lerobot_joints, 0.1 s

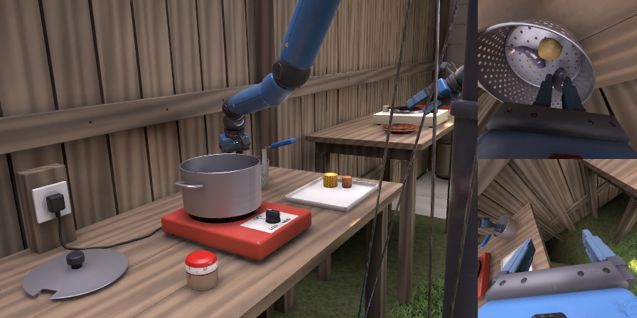R joints 38 -11 111 52 -80 133, 463 -296 233, 69 44 -57, 30 -90 -32, 94. L joints 15 26 49 5 -62 -20, 612 339 65, 26 -1 -97, 5 100 0, 23. Torso joints 800. Base. Camera -745 715 423, 94 -27 -23, -29 -96 -6
{"right_j1.pos": 38.1, "right_j2.pos": -10.5, "right_j3.pos": 110.7, "right_j4.pos": 51.7, "right_j5.pos": -80.1, "right_j6.pos": 132.8, "right_grip.pos": 100, "left_j1.pos": 14.9, "left_j2.pos": 26.3, "left_j3.pos": 49.4, "left_j4.pos": 5.2, "left_j5.pos": -61.7, "left_j6.pos": -19.7, "left_grip.pos": 24, "t1.pos": 800.0, "forward.pos": 0.0, "left.pos": 0.0, "turn_left.pos": 0.0}

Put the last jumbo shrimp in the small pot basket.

{"right_j1.pos": 38.1, "right_j2.pos": -10.5, "right_j3.pos": 110.7, "right_j4.pos": 51.7, "right_j5.pos": -80.1, "right_j6.pos": 132.8, "right_grip.pos": 100, "left_j1.pos": 14.9, "left_j2.pos": 29.4, "left_j3.pos": 38.9, "left_j4.pos": 5.6, "left_j5.pos": -54.3, "left_j6.pos": -20.6, "left_grip.pos": 23, "t1.pos": 800.0, "forward.pos": 0.1, "left.pos": -0.1, "turn_left.pos": 0.0}
